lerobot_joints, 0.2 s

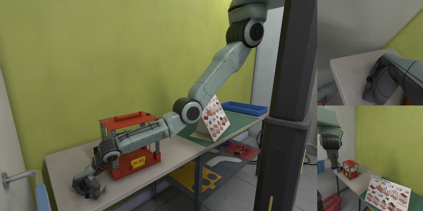R joints -65 36 41 -30 -51 55, 431 609 -2, 0 0 -100, 91 41 0, 16, tips 22 32 129, 23 81 130, 8 52 90, -13 48 80. Torso joints 731. Base. Camera -204 792 528, 70 -67 -24, -70 -72 -2
{"j1.pos": -65.4, "j2.pos": 36.1, "j3.pos": 40.8, "j4.pos": -30.4, "j5.pos": -51.3, "j6.pos": 54.9, "grip.pos": 14, "thumb_x.pos": 22.3, "thumb_y.pos": 32.0, "thumb_z.pos": 128.9, "index_x.pos": 22.9, "index_y.pos": 81.2, "index_z.pos": 130.0, "middle_x.pos": 7.8, "middle_y.pos": 52.3, "middle_z.pos": 90.0, "ring_x.pos": -13.1, "ring_y.pos": 48.4, "ring_z.pos": 79.7, "t1.pos": 731.5, "forward.pos": 0.0, "left.pos": 0.0, "turn_left.pos": 0.0}

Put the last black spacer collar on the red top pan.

{"j1.pos": -65.4, "j2.pos": 36.4, "j3.pos": 39.9, "j4.pos": -30.6, "j5.pos": -50.9, "j6.pos": 55.2, "grip.pos": 8, "thumb_x.pos": 22.3, "thumb_y.pos": 36.9, "thumb_z.pos": 128.9, "index_x.pos": 23.9, "index_y.pos": 76.6, "index_z.pos": 131.1, "middle_x.pos": 7.7, "middle_y.pos": 52.3, "middle_z.pos": 89.8, "ring_x.pos": -13.2, "ring_y.pos": 48.5, "ring_z.pos": 80.0, "t1.pos": 731.3, "forward.pos": 0.1, "left.pos": 0.0, "turn_left.pos": 0.0}
